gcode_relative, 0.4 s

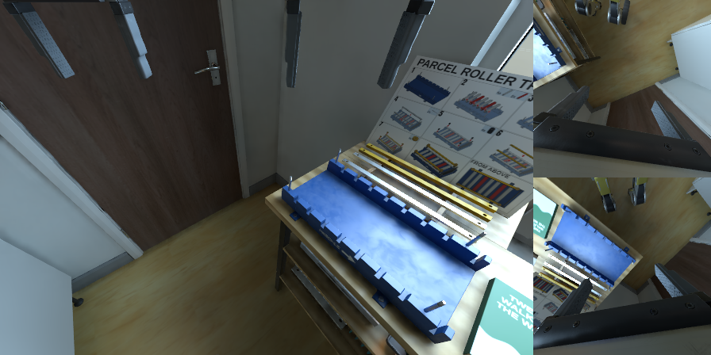R 395 -83 353, 0 0 -100, 0 100 0, 110. L 435 251 349, 0 0 -100, 0 100 0, 110. Base. Head 2 44. Camera 122 2 435, 72 2 -70, 3 -100 0

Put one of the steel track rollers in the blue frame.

M100 (base) 0.0 0.0 -9.9
